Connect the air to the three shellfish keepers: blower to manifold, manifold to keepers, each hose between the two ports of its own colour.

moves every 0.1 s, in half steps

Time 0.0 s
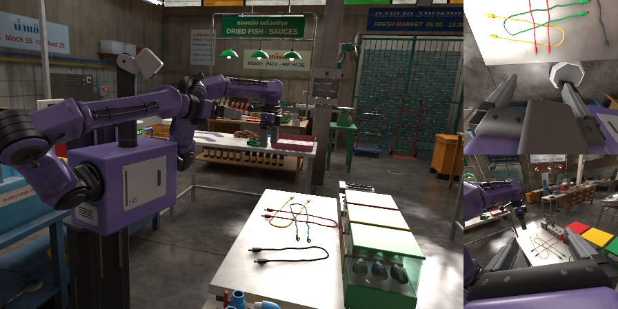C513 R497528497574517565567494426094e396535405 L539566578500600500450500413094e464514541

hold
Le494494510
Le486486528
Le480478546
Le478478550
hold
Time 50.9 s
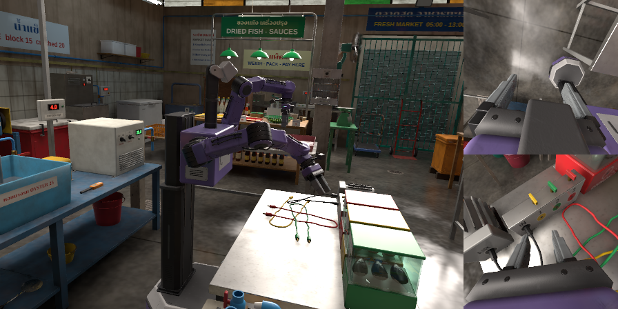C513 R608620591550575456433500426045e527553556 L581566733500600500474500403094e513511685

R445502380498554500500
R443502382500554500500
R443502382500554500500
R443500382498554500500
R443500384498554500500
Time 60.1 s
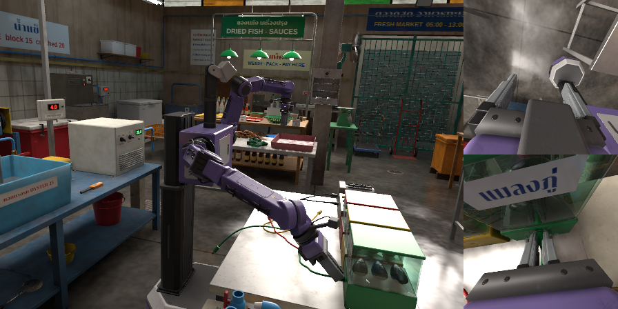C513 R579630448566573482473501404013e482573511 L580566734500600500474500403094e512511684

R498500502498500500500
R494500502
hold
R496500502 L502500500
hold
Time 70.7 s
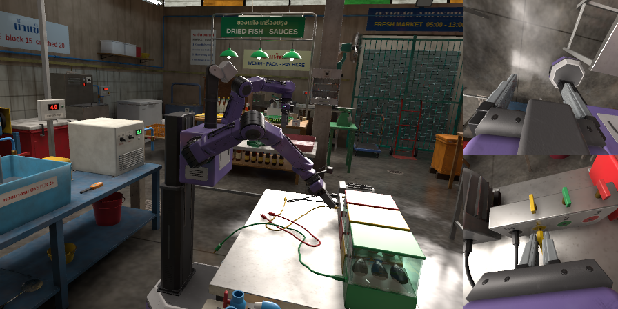C513 R614630580564575482472500404013e520543552 L581566734500600500474500403094e512511685

R540498486498500496500
R536498488498500494500
hold
hold
R522498490
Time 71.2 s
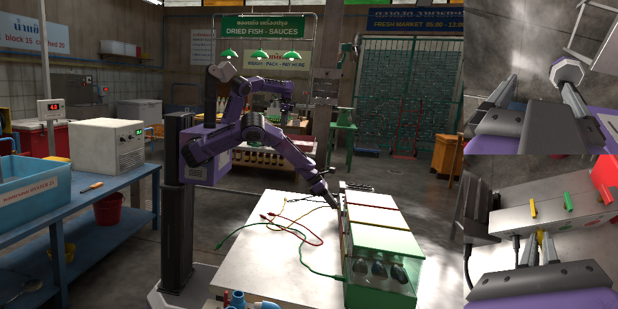C513 R617630579564575482472500404013e521545553 L580566734500600500474500403094e512511685

R510500494500500496500
R496500498500500498500e494488504
R494500500500502500500e494488504
hold
hold
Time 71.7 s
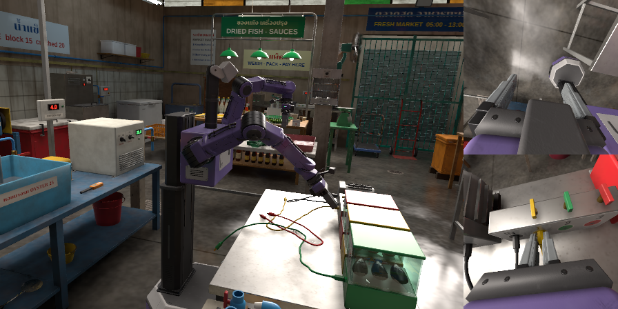C513 R617630579564575482472501404013e521544553 L581566734500600500474500403094e513511685

hold
R496500498
hold
R494500498500500500517
R496500500
hold
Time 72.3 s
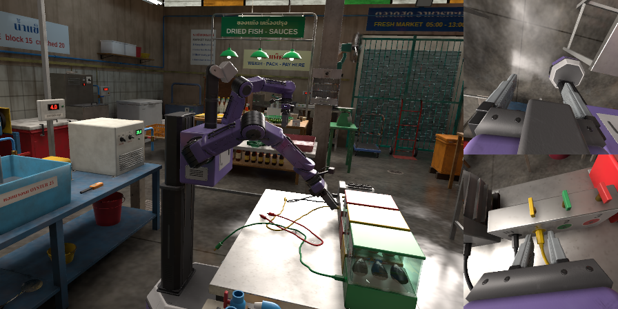C513 R616631579564575481472501404030e521544553 L581566733500600500474500403094e512511685

hold
R498498502500500502505
R490486504
R480470506500500500507
R464454506502502500500
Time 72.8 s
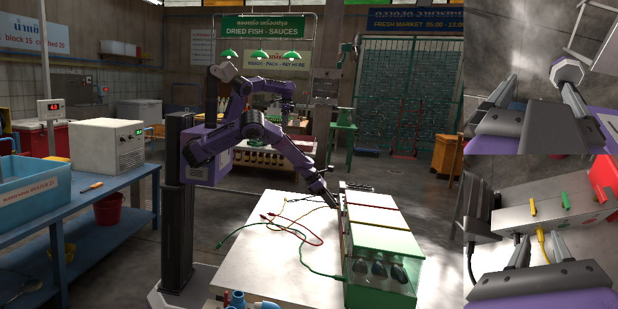C513 R615629579564575481472500404042e520542553 L581566733500600500474500403094e512511685

R452446504508504498500
R446452490518510498500
R444466478530516498500
R444484464540520498500
R446496458544524498503
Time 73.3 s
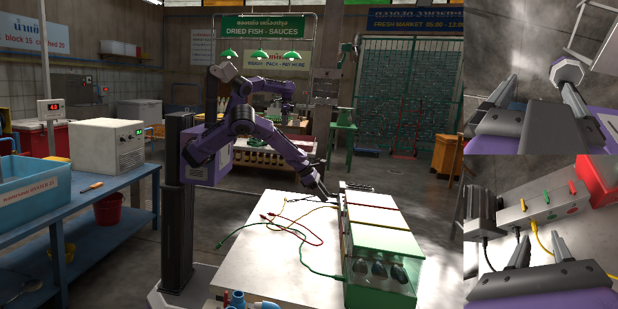C513 R604621577564576488464516408042e510537544 L581566734500600500474500403094e512511685

R448504454546524500500
R450506454546526502500
R450508452546526504500
R450508452546526506500
R448508450544528508500e428534438
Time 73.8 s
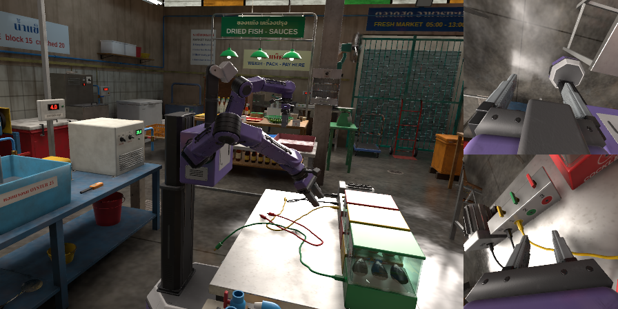C513 R594622567561579501449541425045e497543528 L581566733500600500474500403094e512511685

R448508452544528510500
R448506452542528512500
R448506452542528512500
R446508450540528514500
R446508450540530516500
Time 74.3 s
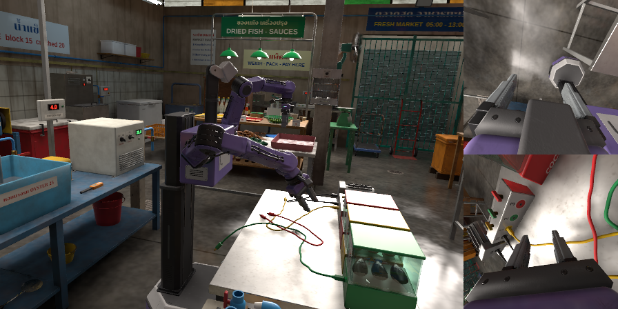C513 R584623558556582513433555450045e482551517 L581566733500600500474500403094e512511685

R446508450540530518500
R446508450538532520500
R446506450538532522500
R444508450536532524500
R444508450534532524500
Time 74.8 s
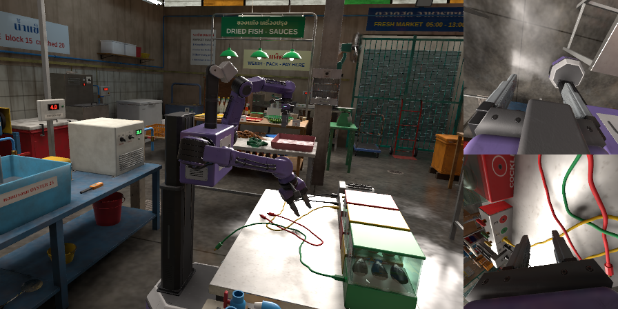C513 R574625548549584523418553480045e469561512 L581566733500600500474500403094e512511685

R444508450532532526500
R440508450530532526500
R436508454530534528500
R430510458528534528500
R424510463526536530500
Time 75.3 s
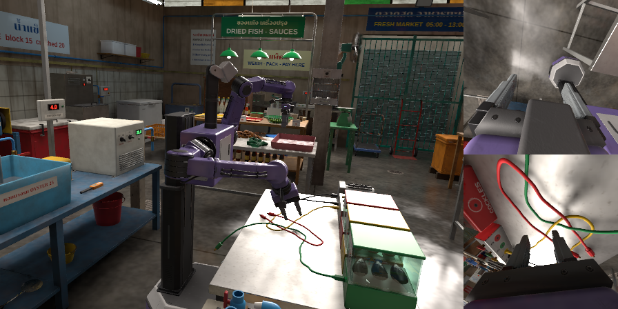C513 R562626538540586531408539509045e458573510 L581566733500600500474500403094e512511685

R416512467524536532500
R410512473522536532500e440600514
R402512477520536532500e438596522
R394514481518538534500e436590530
R386514485516538534500
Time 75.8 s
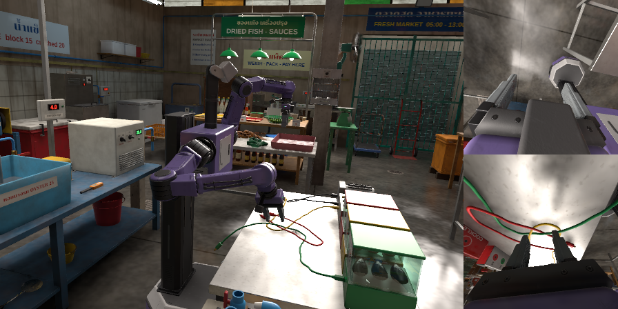C513 R544628534530589536408516536045e446592512 L581566733500600500474500403094e512511685

R382514489516540536500
R378516493514540536500
R376516495512540536500
R374516497508540536500
R372516497506540536500
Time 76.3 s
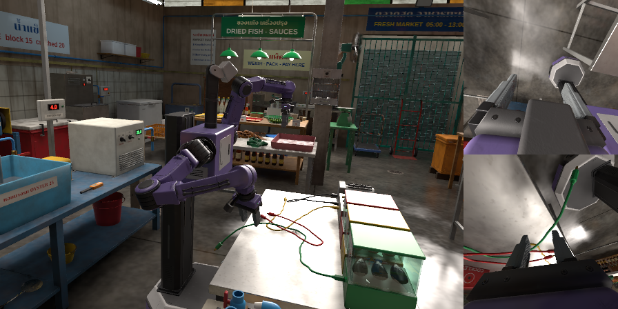C513 R520631533519591537420493559045e431604522 L581566733500600500474500403094e513511685

R372516497506540536500
R374518495504540534500
R384526497502540534500
R398538497500538532500
R422550499498534528500
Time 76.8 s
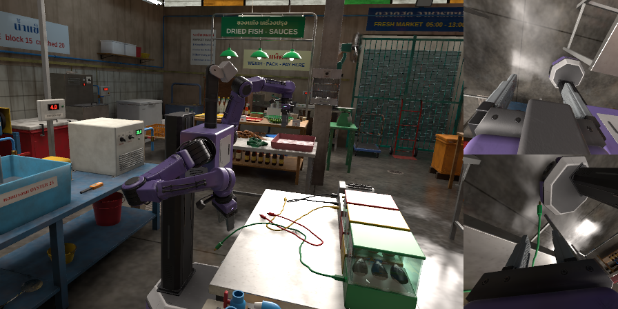C513 R498636533510593536442476578045e416606535 L581566733500600500474500403094e513511685

R444558502498528522500
R466554502498520516500
R478546502500514512500
R488530502
hold
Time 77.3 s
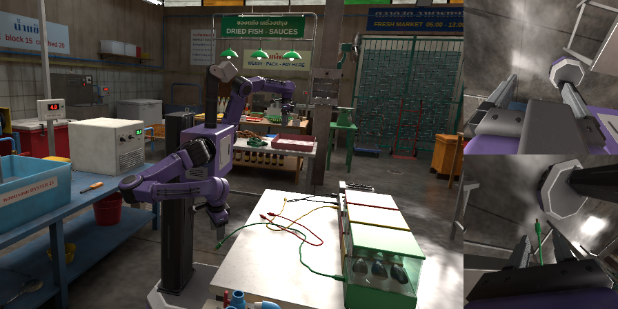C513 R492645533505594535454471584045e411607541 L581566733500600500474500403094e512511685

R498506500498502502500
hold
hold
hold
hold
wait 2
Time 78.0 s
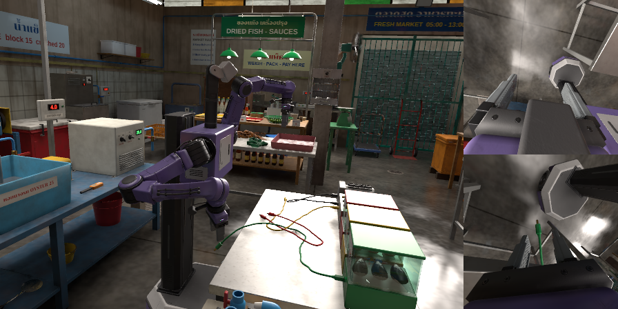C513 R492646533505594534455472585045e411607541 L581566733500600500474500403094e512511685

R500518502502500500490
R502536506504498500483
R502552508
R504554508
R504548510502500498500e500508508
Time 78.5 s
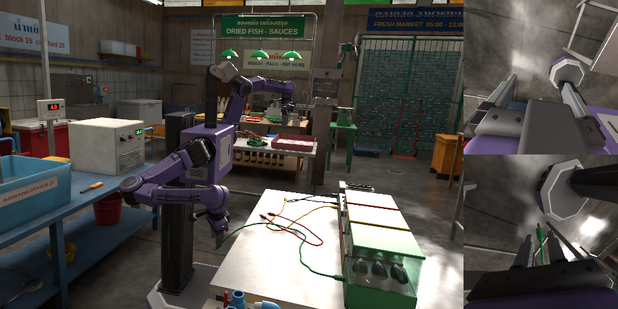C513 R492653534504593536454470584028e411609542 L581566733500600500474500403094e512511685

R506538510e500502502
R508530512e500494496
R508522510500500500497e502492492
R506514508
hold
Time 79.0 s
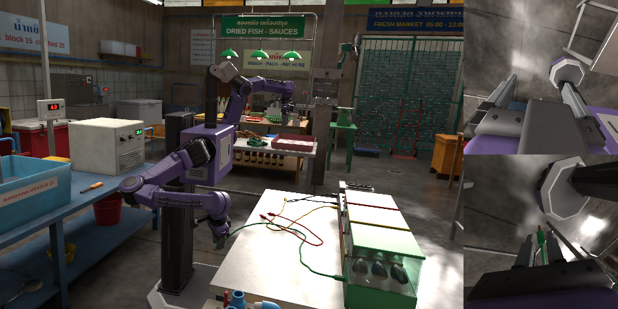C513 R493658536505593537454470583025e411608542 L581566733500600500474500403094e512511685

hold
hold
R500500500500500500475
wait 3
R500496500
R500484500500498498500
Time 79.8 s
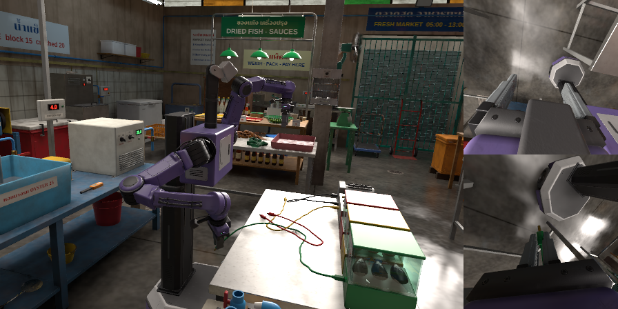C513 R493658536505593537454470583014e411608542 L581566733500600500474500403094e512511685

R502468498500496498500
R502452492500492494500
R504440486500488492500
R506420478502480486500
R508402470500474480500
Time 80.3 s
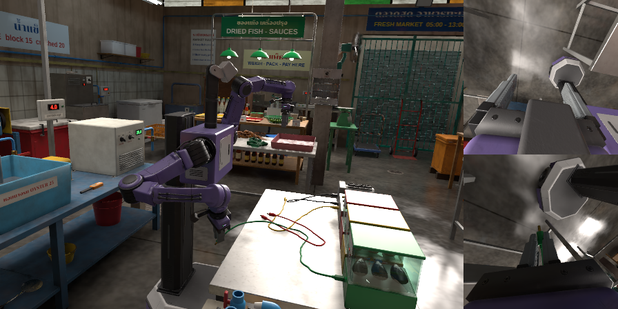C513 R494650534506593537448472581014e411606540 L581566733500600500474500403094e512511685

R514388468500468474500
R522386470498464470500
R536406480498462468500
R550432490496460468500
R564460500494460468500
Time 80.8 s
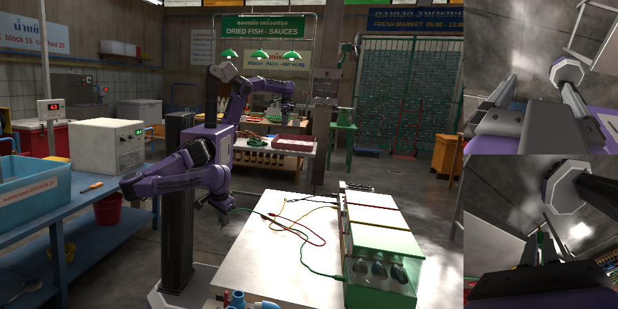C513 R499630529515591538427484566014e414603534 L581566733500600500474500403094e512511685

R572478506492460466500
R576488511490462466500
R576492513488462466500
R576494515486464466500
R578494515484464466500
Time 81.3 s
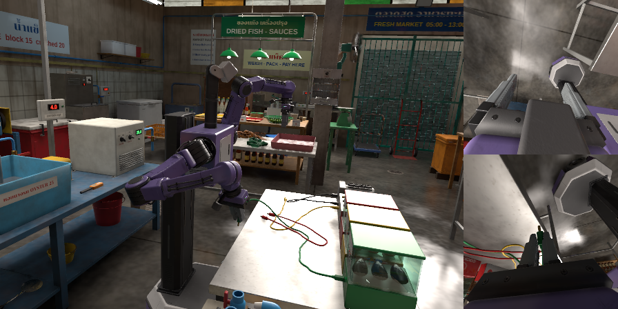C513 R513627531524589538411506545014e422604528 L581566733500600500474500403094e512511685

R578494515482464466500
R578494513480464466500
R576494513478464466500
R576494513478464468500
R574494513476466468500
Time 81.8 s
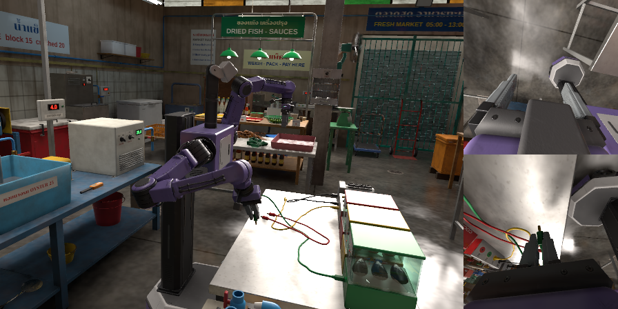C513 R528626534535587533407530520014e429604523 L581566733500600500474500403094e512511685

R574494513474466470500
R574494513472466470500
R574494513472466472500
R574494511470468474500
R574494511468468474500
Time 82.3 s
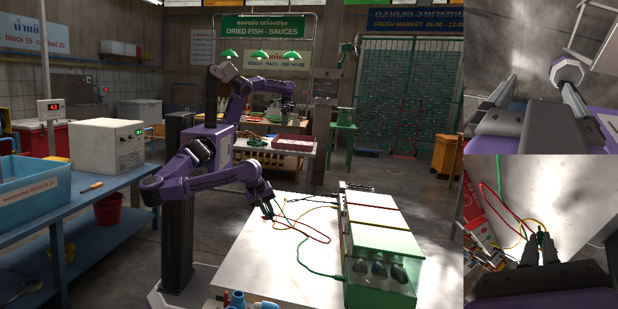C513 R542625536545585527413548491014e437599517 L581566733500600500474500403094e512511685

R574494513466468476500
R574494517466468476500
R574494521464470478500
R576496525464470478500
R576496531462470480500
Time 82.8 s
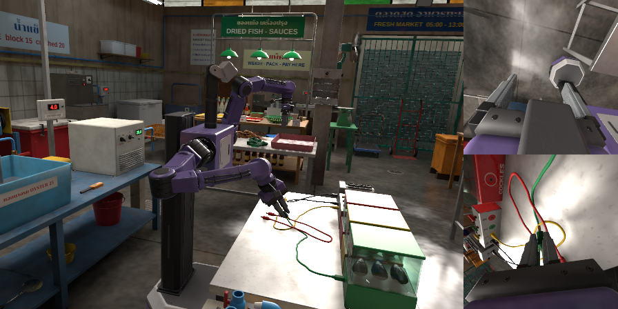C513 R557624539552583518426555462014e446589512 L581566733500600500474500403094e512511685

R578496537462470482500
R578496543460470484500
R580496547458472486500
R580496555458472488500
R582496561458472490500
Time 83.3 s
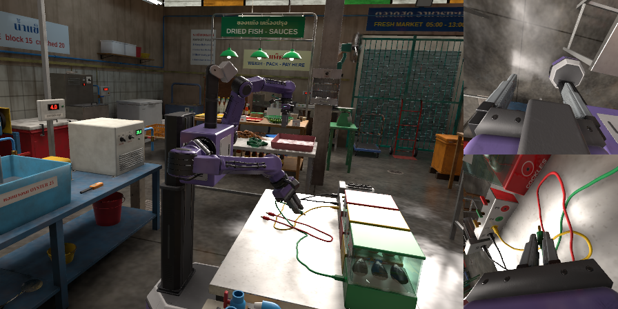C513 R572623546559581507441548435014e463569510 L581566733500600500474500403094e512511684

R582496571456472492500
R583496575456472492500
R583496581456472494500
R583498581456472496500
R581502577458474498500
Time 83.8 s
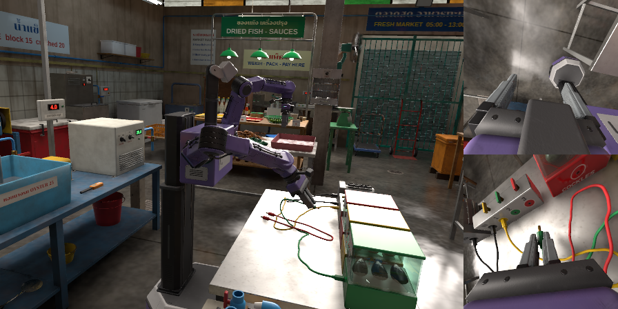C513 R588623560562578494457528414014e488551519 L581566733500600500474500403094e512511684

R578506571460476500500
R568516554464480500500
R560528536470482500500
R548538516476488500500
R540542502482490502500
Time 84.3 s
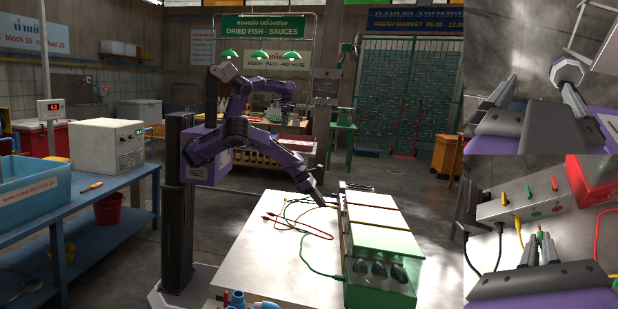C513 R600625570563576485469507405014e506547532 L581566734500600500474500403094e512511685

R536534492
R532524490494496500500
hold
R512504496
R504500498498500500500
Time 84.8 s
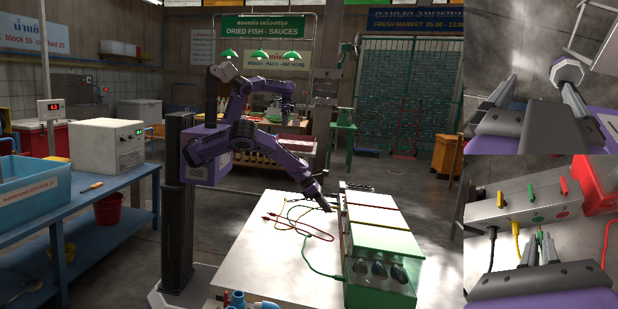C513 R606631569563575482472501404014e511549535 L581566733500600500474500403094e512511685

R502500500
hold
R500500500500500500500
hold
hold
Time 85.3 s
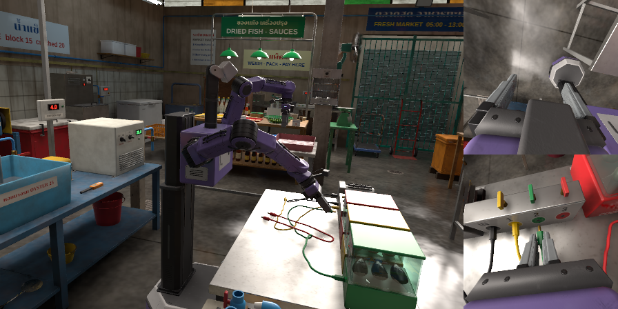C513 R607631569563576482472500404014e512549536 L581566733500600500474500403094e512511685

hold
R508500498
R518500494500498498500
R524500492
R526500492
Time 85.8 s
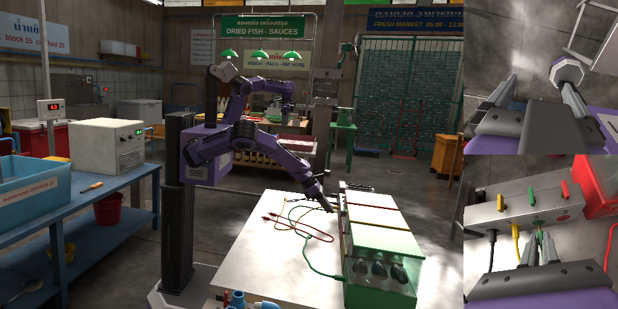C513 R608631568563575482473500404014e512550536 L581566734500600500474500403094e512511685

R528500492
R532498490500500498500
R536498488498500496500
R540498488
R536498488
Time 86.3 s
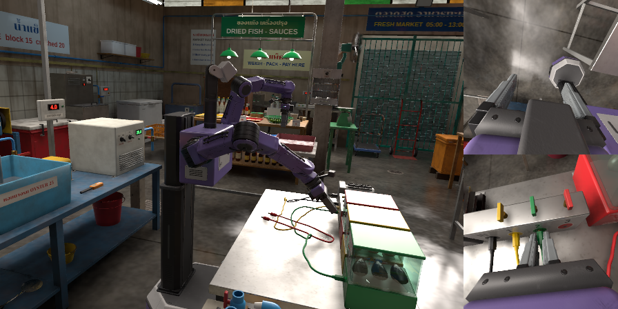C513 R613631567563575482473500404014e515551537 L580566734500600500474500403094e512511685

hold
hold
R524500492
R510500494500500496500
R498502498500500498500
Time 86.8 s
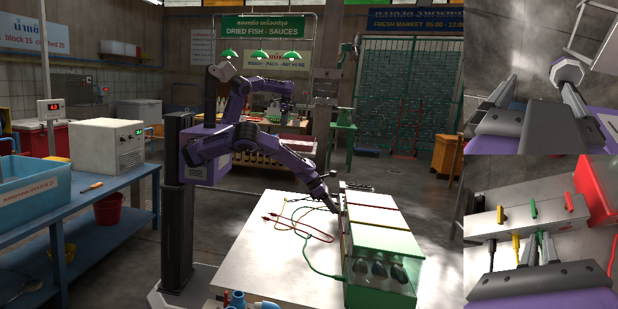C513 R613631567563576482473500404014e515552538 L580566734500600500474500403094e512511685

R494502500
hold
hold
hold
R496500500 L500500500
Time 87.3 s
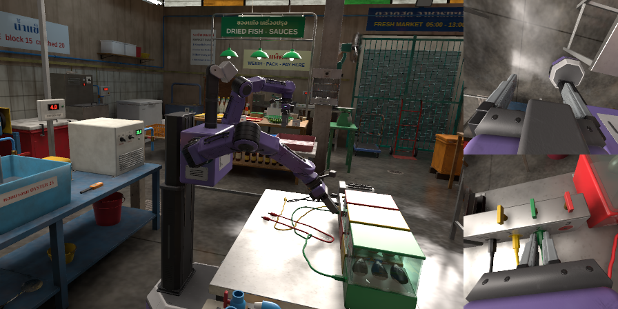C513 R613631567564575482473500404014e515551537 L581566734500600500474500403094e513511685

hold
R496500500500500502517
hold
R496500502
R500500502500500500500
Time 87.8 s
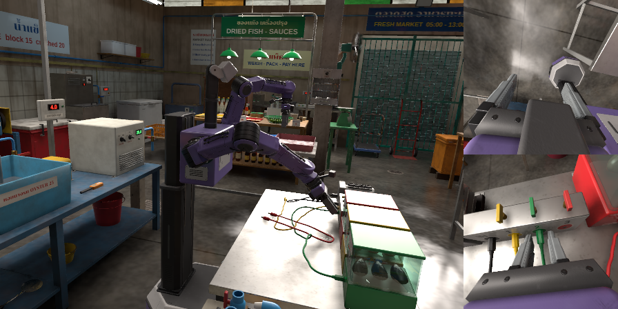C513 R612631567563575482473500404031e514551537 L581566733500600500474500403094e513511685

R498498502500500500506
R488482504 L500500500
R472460508500498500507
R458444512500490500500
R448438514500480500500
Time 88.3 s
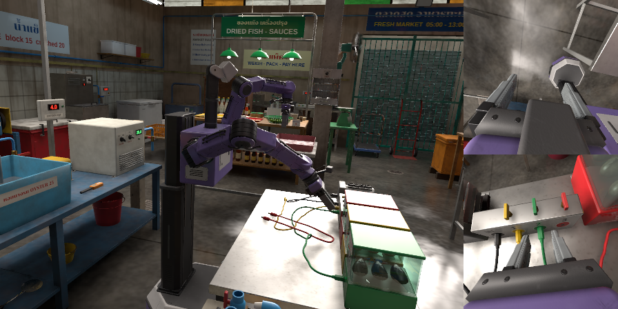C513 R608625568564575484475500403044e511548536 L581566733500600500474500403094e513511685

R452454514500468500500
R462472510500458502500
R470490508500452502500
R474498506500450502500
R476500506500450502500
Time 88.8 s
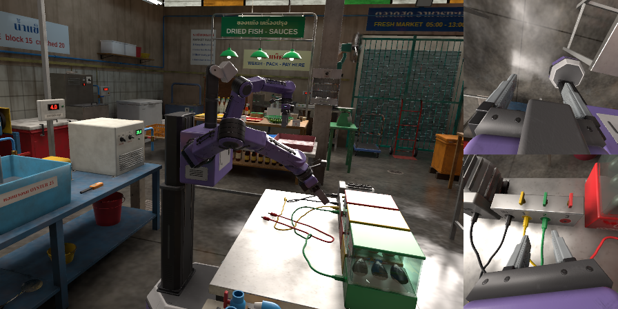C513 R602621570565576500500500400044e501547528 L581566733500600500474500403094e513511685

R474500506502450502500
R474500506500450502500
R474500506500450502500
R476500506500450502500
R476500506500450502500
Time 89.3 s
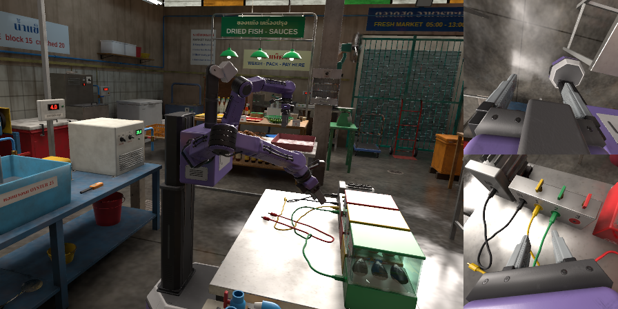C513 R596621571560577523536500407044e494552521 L581566733500600500474500403094e513511685

R474500504500450502500
R472500504498450502500
R470502502496450504500
R470502504494448506500
R470502504494448508500
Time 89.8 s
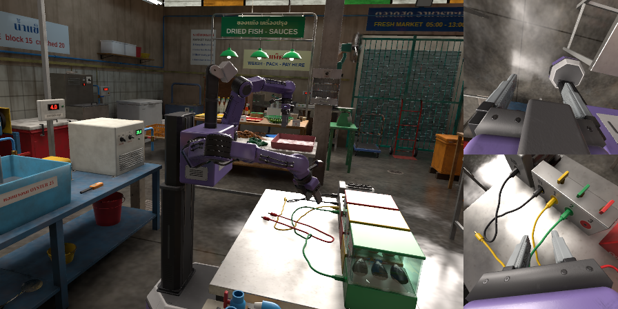C513 R591621571549579538561500421044e490558517 L581566733500600500474500403094e513511685

R470500504492448508500
R468502502492448508500
R470502502490448508500
R470502500490450508500
R470502500490450506500
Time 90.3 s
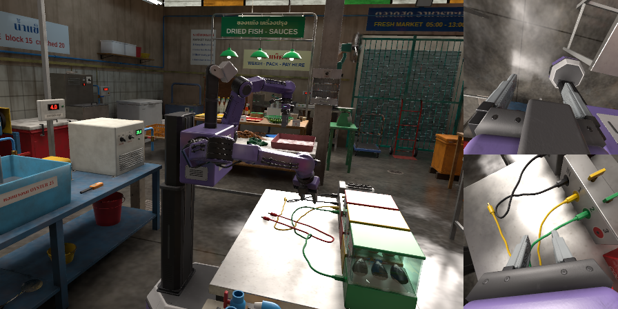C513 R585621572528584547586500449044e492560517 L581566733500600500474500403094e512511685

R470502498490450506500
R468502498490450504500
R468502498488450504500
R470502496488450504500
R470502496488450502500
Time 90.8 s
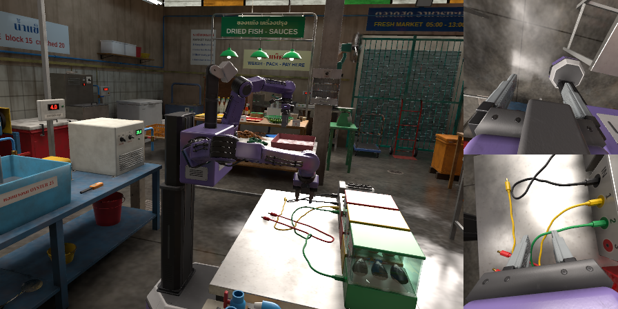C513 R580622571511587547597500477044e495559519 L581566733500600500474500403094e512511685

R470502496488450502500
R470502496488450500500
R472500496488450500500
R472500494488450500500
R472500494488450500500
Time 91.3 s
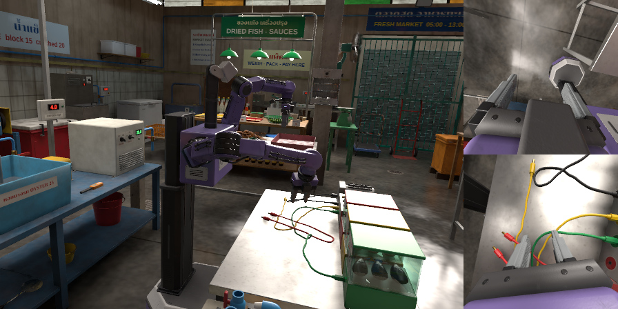C513 R574622570495591541599500514044e498557521 L581566733500600500474500403094e512511685

R472502494490450498500
R472502496492450498500
R472502496494450498500
R472500496496450500500
R472502496500450502500
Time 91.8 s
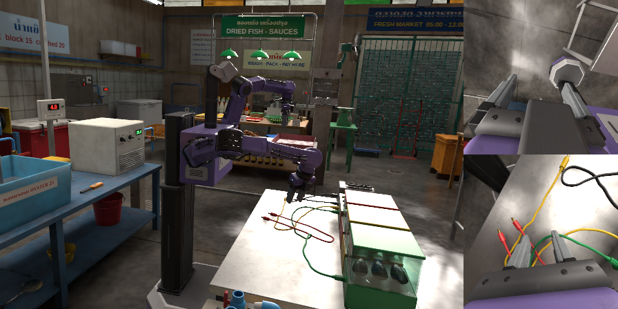C513 R568622569483593532589500546044e500555523 L581566733500600500474500403094e513511685

R470504496502450502500
R464510496508452506500
R458516496514454510500
R452524496520460518500
R448530498524464524500
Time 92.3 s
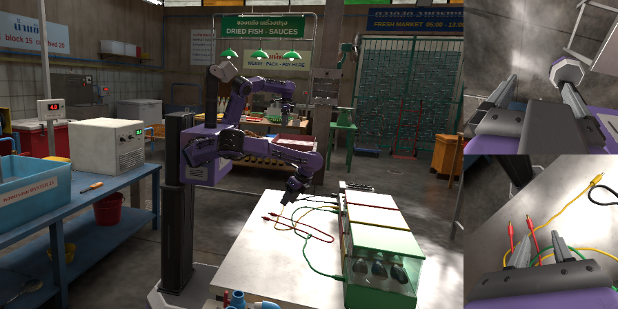C513 R561625568468589532570500571044e501555524 L581566733500600500474500403094e513511685

R448534498524470526500
R452534498520476522500
R464526498512484516500
hold
hold
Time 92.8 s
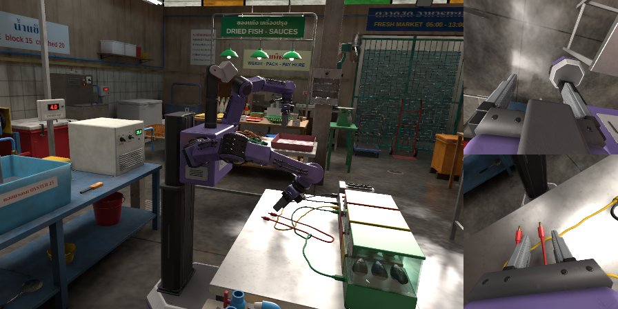C513 R553630568453581536560500580044e503559524 L581566733500600500474500403094e512511685

hold
hold
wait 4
R490510508502502500488
R482520516502502502480
R474528522504502502500
